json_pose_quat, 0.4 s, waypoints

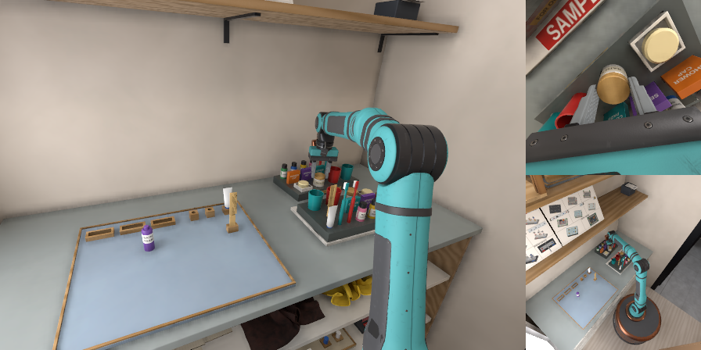R 761 -290 77, 1 -1 -100, 40 92 0, 46. Camera -88 405 557, 81 -41 -42, -43 -90 5
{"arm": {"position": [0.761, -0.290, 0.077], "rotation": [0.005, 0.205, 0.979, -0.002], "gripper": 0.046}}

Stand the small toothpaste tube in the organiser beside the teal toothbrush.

{"arm": {"position": [0.761, -0.290, 0.082], "rotation": [0.004, 0.205, 0.979, -0.002], "gripper": 0.061}}
